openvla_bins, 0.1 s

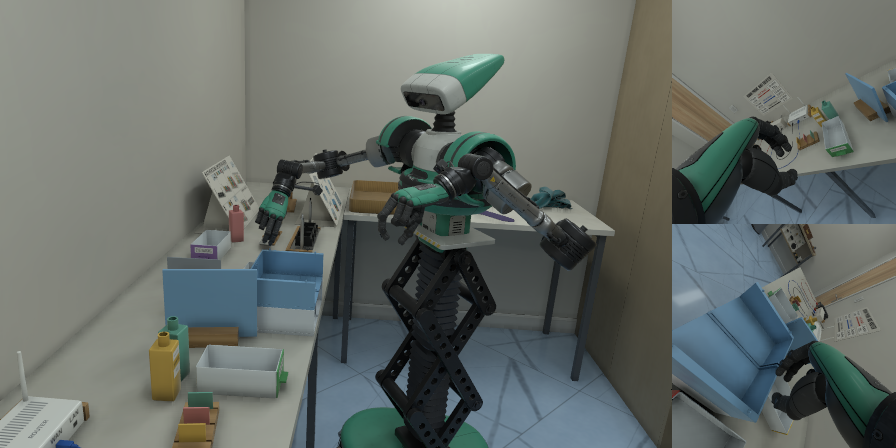R -198 42 1595, -37 89 27, 0 29 -96, 23, tips 14 27 124, 24 66 125, 6 65 125, -10 40 66, -22 40 58. L 123 24 1135, -37 91 17, 89 29 36, 26, tips 15 -26 125, 23 -67 125, 7 -67 125, -10 -41 66, -22 -39 59. Base. Camera 719, 4 -96 -29

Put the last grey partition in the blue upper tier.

120 123 141 128 128 128 59 129 129 128 127 127 128 128 128 128 128 128 128 129 127 128 128 128 128 128 128 128 70 128 128 128 128 128 128 128 128 128 128 128 128 128 128 128 128 128 128
